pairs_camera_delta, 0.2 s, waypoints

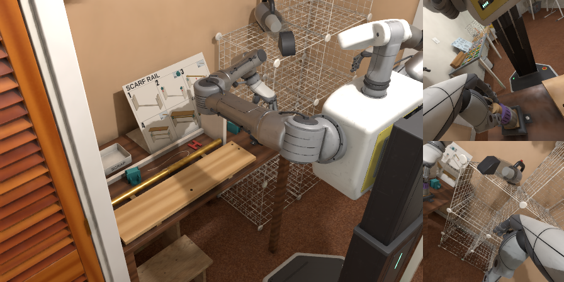R 645 -278 1711, 1 78 63, -63 -48 61, 104, tips 9 -10 133, 25 112 135, 7 113 135, -11 113 131. L 212 -104 1692, 0 78 63, -89 -29 35, 20, tips 16 -33 133, 25 -68 135, 6 -70 135, -11 -65 131. Base. Camera 1107, -1 -78 -63

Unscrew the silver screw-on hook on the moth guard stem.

R: position x=-1 y=+0 z=-1 rotation rx=+0.1 ry=+0.0 rz=-0.1 | L: position x=-1 y=+1 z=-1 rotation rx=-0.2 ry=-20.7 rz=-17.1 grip=-15 thumb thumb_x=+0 thumb_y=-13 thumb_z=-3 index index_x=-2 index_y=+8 index_z=-2 middle middle_x=+0 middle_y=+6 middle_z=-1 ring ring_x=+0 ring_y=+1 ring_z=+0 | base forward=+0 left=+0 turn_left=+0.0
